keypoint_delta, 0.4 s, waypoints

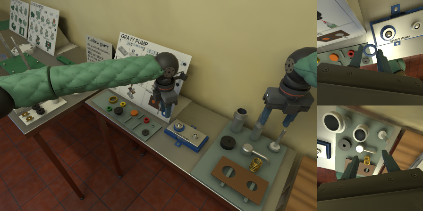R 359 470 421, 0 100 0, 99 0 -17, 58. L 11 539 551, 0 100 0, 37 0 -93, 34. Base. Camera 637, -2 68 74, 100 3 0

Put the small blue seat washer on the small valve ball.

R500500500 L585515442499499504503499496 B500500500
